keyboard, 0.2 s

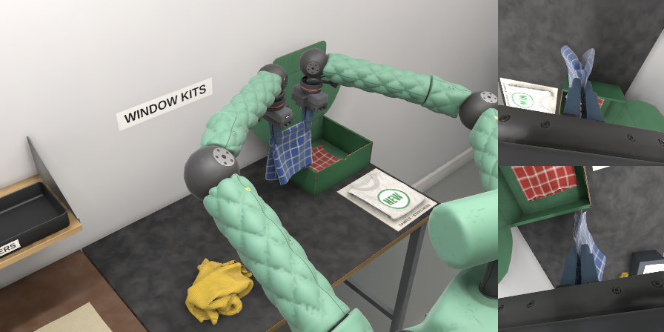R 168 936 1489, -7 100 -6, 63 0 -77, 4. L 68 936 1410, 7 100 5, -63 1 78, 4. Base. Camera 1223, -1 59 81, 100 2 0

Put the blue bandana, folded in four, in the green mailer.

R> a9 w11 x4 L> a9 w10 z2
